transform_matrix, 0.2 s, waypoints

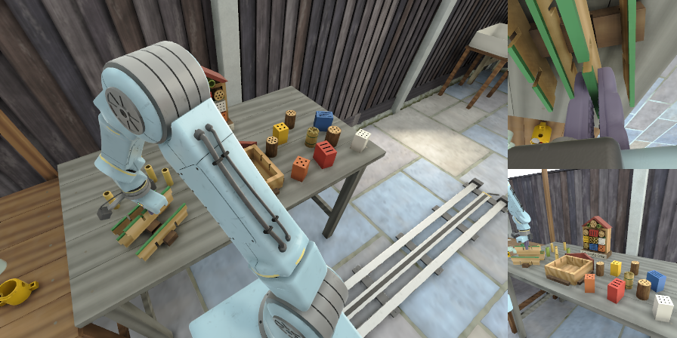R 492 197 126, -1 -1 -100, -87 -48 1, 5. Base. Camera 7 143 717, 57 -35 -74, -53 -85 0
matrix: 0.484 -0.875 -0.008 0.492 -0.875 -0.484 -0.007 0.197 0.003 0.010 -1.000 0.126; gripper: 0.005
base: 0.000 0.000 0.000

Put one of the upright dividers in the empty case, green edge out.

matrix: 0.717 -0.696 -0.046 0.502 -0.697 -0.716 -0.027 0.117 -0.014 0.051 -0.999 0.140; gripper: 0.000
